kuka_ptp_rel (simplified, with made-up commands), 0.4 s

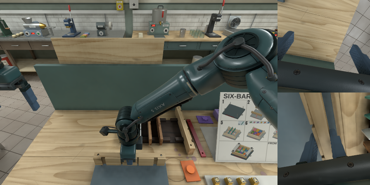R joints 106 -4 -132 94 -72 48 -5, 386 33 84, -1 0 -100, 100 -1 -1, 24. L joints 134 68 -124 103 -74 93 -149, 421 371 314, 1 0 -100, 0 100 0, 110. Torso joints 501. Base. Head 0 36. Camera 116 0 585, 81 0 -59, 0 -100 0

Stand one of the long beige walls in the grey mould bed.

R: PTP_REL {A1 -5.88, A2 1.06, A3 1.49, A4 -2.14, A5 -6.29, A6 1.82, A7 1.87}
R: GRIP(0.2)
L: PTP_REL {A1 -0.07, A2 0.12, A3 -0.06, A4 0.05, A5 -0.10, A6 -0.11, A7 -0.06}
SET_torso({t1 0.9})
